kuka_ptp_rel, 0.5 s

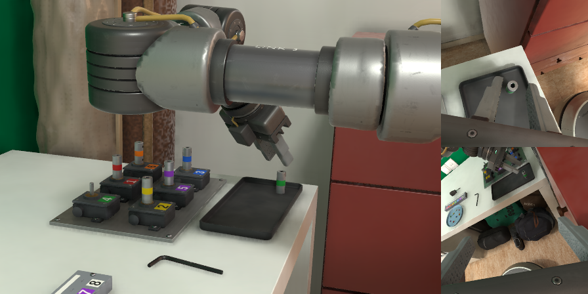R joints 97 18 -59 105 -65 17 -59, 452 78 1020, -8 81 -59, 93 -16 -34, 110. L joints 77 90 -72 110 -56 14 -104, 477 492 801, 50 -41 -77, -63 -78 0, 32. Torso joints 513. Camera -583 426 1098, 95 15 -26, 16 -99 3

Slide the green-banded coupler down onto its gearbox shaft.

R: PTP_REL {A1 0.00, A2 -0.02, A3 -0.02, A4 -0.07, A5 0.00, A6 0.02, A7 -0.04}
L: PTP_REL {A1 -0.96, A2 -0.41, A3 -0.74, A4 -0.07, A5 1.52, A6 -0.74, A7 -0.13}
